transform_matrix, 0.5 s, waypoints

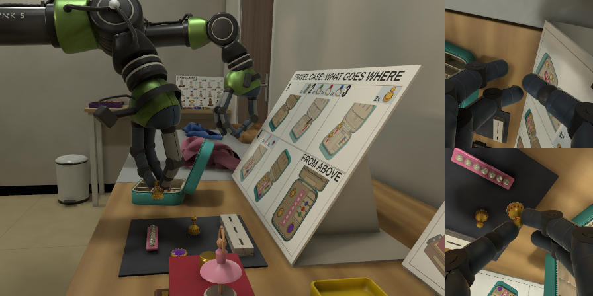R 506 -128 888, 3 17 -98, -76 64 9, 6, tips 0 -9 146, 12 10 147, -12 18 146. L 606 165 923, -16 -25 -96, 94 26 -23, 5, tips 0 12 145, 12 -18 147, -12 -2 143. Base. Camera 633 -632 1040, -6 98 -20, 100 7 3
right matrix: -0.645 -0.763 0.034 0.506 -0.749 0.640 0.172 -0.128 -0.153 0.085 -0.985 0.888; gripper: 0.006; thumb: 0.000 -0.009 0.146; index: 0.012 0.010 0.147; middle: -0.012 0.018 0.146
left matrix: -0.301 0.939 -0.165 0.606 0.935 0.256 -0.245 0.165 -0.188 -0.228 -0.955 0.923; gripper: 0.005; thumb: 0.000 0.012 0.145; index: 0.012 -0.018 0.147; middle: -0.012 -0.002 0.143
base: 0.000 0.000 0.000

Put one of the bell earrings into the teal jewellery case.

right matrix: -0.645 -0.763 0.029 0.490 -0.749 0.639 0.175 0.034 -0.152 0.091 -0.984 0.886; gripper: 0.000; thumb: 0.000 -0.004 0.144; index: 0.012 0.004 0.144
left matrix: -0.301 0.939 -0.165 0.607 0.935 0.256 -0.245 0.165 -0.188 -0.229 -0.955 0.923; middle: -0.012 -0.003 0.143
